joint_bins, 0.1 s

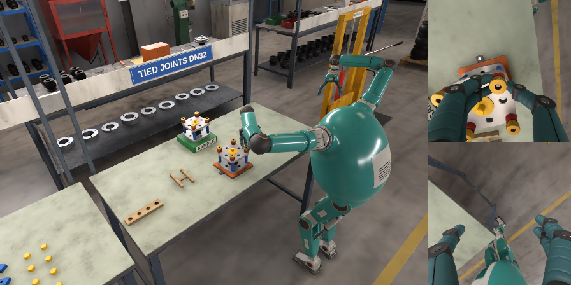R joints 31 122 -3 111 122 -88 156, 367 -412 221, 0 0 -100, -66 -75 1, 121, tips 0 -70 145, 12 68 146, -12 68 147. L joints 74 106 -47 122 -73 87 -160, 376 374 140, 1 -1 -100, -94 33 -1, 20, tips 0 18 145, 12 -19 146, -12 -19 146. Torso joints 439. Base. Camera -564 1326 1111, 65 -50 -57, -63 -77 -5

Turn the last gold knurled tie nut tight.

128 128 128 128 128 128 128 243 128 128 128 128 128 128 128 128 128 128 128 128 128 128 128 127 11 128 132 130 128 124 129 128 125 129 128 128 128 128
